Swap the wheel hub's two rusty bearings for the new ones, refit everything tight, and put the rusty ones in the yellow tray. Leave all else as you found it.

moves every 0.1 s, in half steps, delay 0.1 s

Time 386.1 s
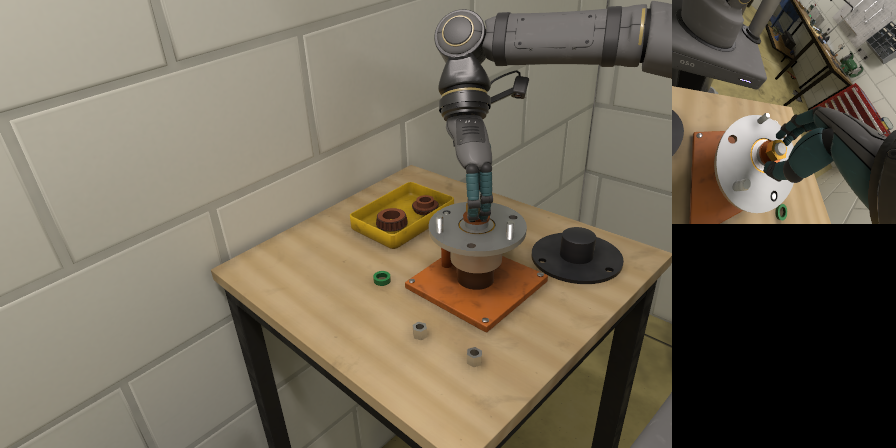C531 R535592411500600500512500401030t512517604i520560605m506560605e598551400

Rt500510500i500492500m500495500
R502496499502500499500t500500501i500497500m500494500
R500498500502542499500t501504499i499497499m499497499
R500498500500588500500t502513496i498493498m499494497
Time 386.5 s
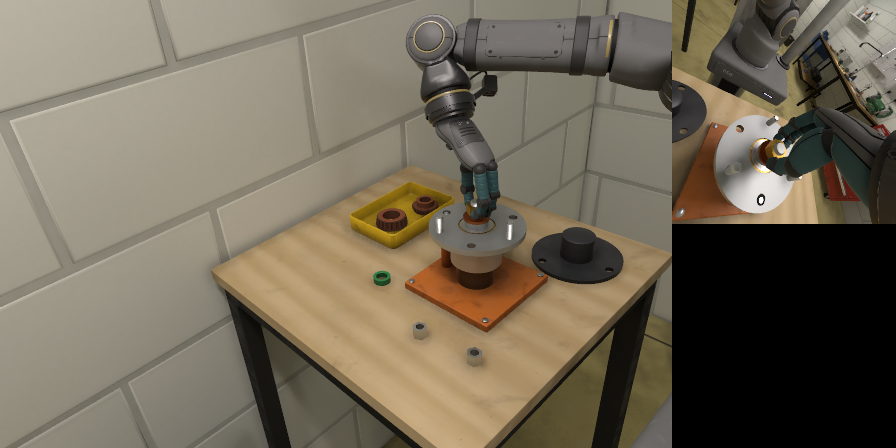C531 R535592410500600500517500401020t512521605i521555606m506554606e597551400

R501498502500624500500t503521493i498490497m499492496
R503498501500640500500t503519493e614438455
R502496499498644501500t503520493i498487496m500491496
R502496499498646501500
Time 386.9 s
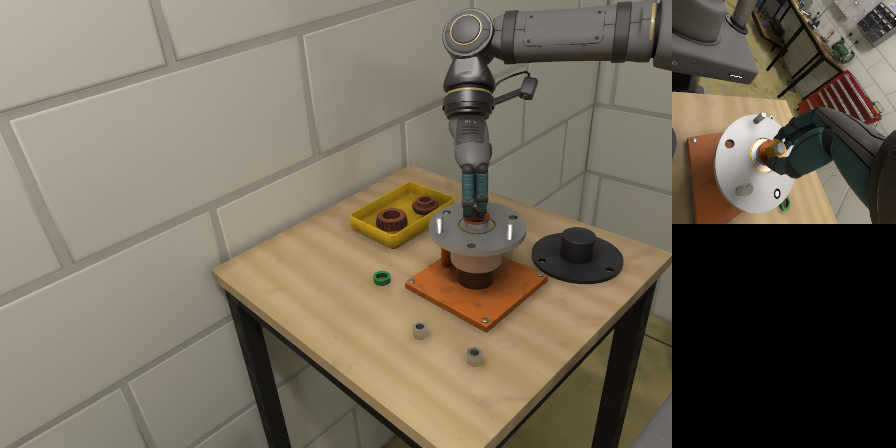C531 R535592411501600500455501411017t512524604i520554606m505552605e614543395

R501496497499646503500i498488496
R501496497500646500500
R501496497500646500500
R499496498500646500500
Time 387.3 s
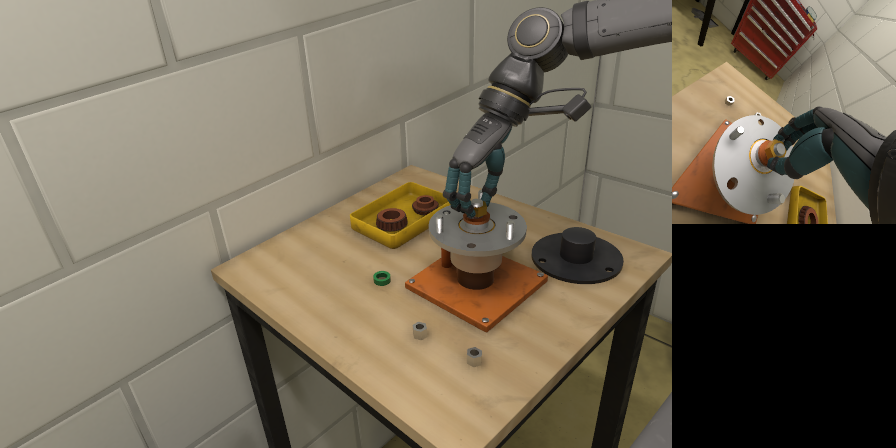C531 R536592411500600500404500473017t511523604i520553605m505552605e624528374

R499498498500636500500
R499502498500624500500
R499504498498608501500
R498504497498596501500
